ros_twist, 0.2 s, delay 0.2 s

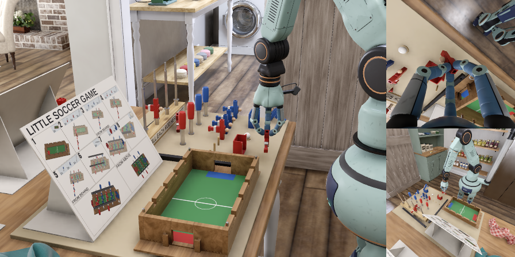R 285 -253 108, 1 -6 -100, -8 99 -6, 8, tips 0 -8 145, 13 6 147, -12 6 146. Base. Camera 146 1052 661, 25 -89 -39, -96 -27 -2

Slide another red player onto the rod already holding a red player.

twist: {linear: {x: 0.183, y: -0.049, z: 0.171}, angular: {x: -0.02, y: -0.32, z: -0.96}}
gripper: {position: 0.000}
thumb: {thumb_x: 0.000, thumb_y: 0.000, thumb_z: 0.000}
index: {index_x: 0.000, index_y: 0.000, index_z: 0.000}
middle: {middle_x: 0.000, middle_y: 0.000, middle_z: 0.000}
cmd_vel: {linear: {x: 0.000, y: 0.000}, angular: {z: 0.00}}
